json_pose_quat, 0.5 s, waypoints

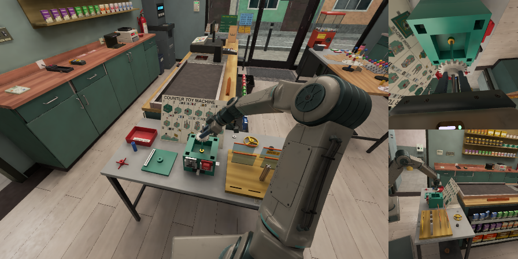R 579 92 198, 13 60 -79, -98 22 0, 25. Base. Head -1 41. Camera 8 148 734, 75 -2 -66, -3 -100 0
{"arm": {"position": [0.579, 0.092, 0.198], "rotation": [0.255, -0.591, 0.738, 0.204], "gripper": 0.025}, "base": [0.000, 0.000, 0.000], "head": [-0.025, 0.724]}

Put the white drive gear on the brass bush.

{"arm": {"position": [0.578, 0.092, 0.112], "rotation": [0.255, -0.591, 0.738, 0.203], "gripper": 0.000}, "head": [-0.028, 0.725]}
